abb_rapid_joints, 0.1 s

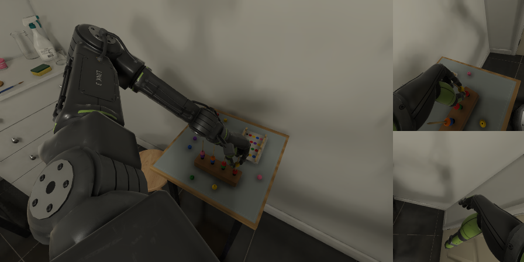R joints 92 60 -58 114 -105 97 -132, 465 -266 394, 0 0 -100, 100 0 0, 96, tips 15 -12 123, 21 106 124, 4 106 125, -13 107 122, -28 104 102. L joints -62 110 28 123 36 -23 75, 411 266 102, -2 -18 -98, -97 25 -3, 6, tips 15 -30 124, 16 -60 126, 7 -44 71, -10 -41 64, -22 -40 57. Torso joints 444. Base. Head 51 46. Camera 73 64 635, 43 55 -72, 78 -62 0
T_ROB_R: MoveAbsJ [92.1,60.1,-58.1,114.2,-104.9,97.4,-131.6], vmax, fine, tool0;
T_ROB_R: g_MoveTo 96.0;
T_ROB_R: Set_thumb [14.9,-12.0,123.1];
T_ROB_R: Set_index [21.1,105.6,124.2];
T_ROB_R: Set_middle [4.0,106.3,125.3];
T_ROB_R: Set_ring [-12.5,106.7,121.6];
T_ROB_R: Set_little [-28.1,104.4,102.2];
T_ROB_L: MoveAbsJ [-62.1,110.0,27.5,122.5,35.6,-22.9,74.5], vmax, fine, tool0;
T_ROB_L: g_MoveTo 6.3;
T_ROB_L: Set_thumb [15.2,-30.4,124.2];
T_ROB_L: Set_index [15.6,-59.5,125.5];
T_ROB_L: Set_middle [6.6,-43.8,71.4];
T_ROB_L: Set_ring [-9.6,-40.6,63.5];
T_ROB_L: Set_little [-21.7,-39.8,57.5];
Set_torso [443.9];
Set_base [0.0,0.0,0.0];
Set_head [51.4,45.7];

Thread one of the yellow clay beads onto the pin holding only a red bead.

T_ROB_R: MoveAbsJ [92.0,60.2,-58.0,114.3,-104.9,97.3,-131.6], vmax, fine, tool0;
T_ROB_L: MoveAbsJ [-66.7,112.5,27.7,120.6,24.4,-21.4,85.5], vmax, fine, tool0;
T_ROB_L: g_MoveTo 0.0;
T_ROB_L: Set_thumb [16.2,-36.4,123.2];
T_ROB_L: Set_index [16.6,-54.6,124.6];
T_ROB_L: Set_middle [6.6,-43.8,69.4];
T_ROB_L: Set_ring [-9.6,-41.1,62.0];
T_ROB_L: Set_little [-20.7,-39.8,56.0];
Set_torso [444.9];
Set_base [-0.1,0.0,0.0];
Set_head [51.3,45.7];
